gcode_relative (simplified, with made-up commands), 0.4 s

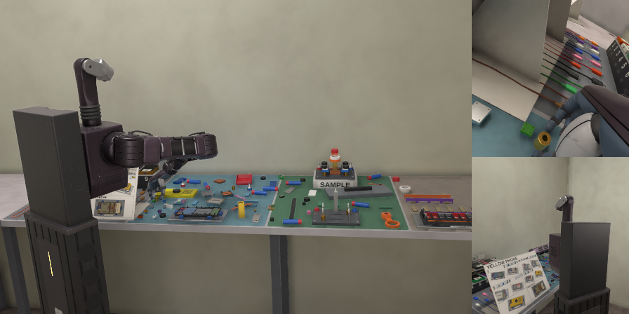R 375 110 18, -22 -11 -97, -42 91 0, 16, tips 12 20 104, 13 59 105, 5 37 62, -9 34 55, -18 34 49. Base. Camera -813 -1356 669, 73 63 -26, 64 -77 -5

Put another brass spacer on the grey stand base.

G91 G1 X1.0 Y-0.7 Z-1.1 A0.0 B0.0 C0.0 S10.1
M100 (thumb) -0.2 4.6 0.0
M100 (index) 0.4 -3.7 0.1
M100 (little) 0.0 -0.6 1.1
